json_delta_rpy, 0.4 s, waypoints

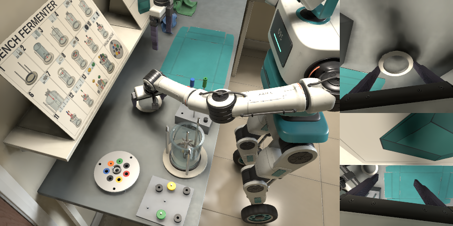R 550 -240 232, 0 0 -100, -39 -92 0, 128. L 611 -57 24, 15 -41 -90, 94 35 0, 119. Base. Camera 501 791 973, 1 -63 -77, -100 -2 0

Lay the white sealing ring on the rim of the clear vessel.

{"right": {"position": {"x": -0.2, "y": 0.0, "z": 0.2}}, "left": {"position": {"x": -53.0, "y": 73.4, "z": 134.3}, "rotation": {"roll": 0.1, "pitch": 0.0, "yaw": 0.0}, "grip": 0.85}}
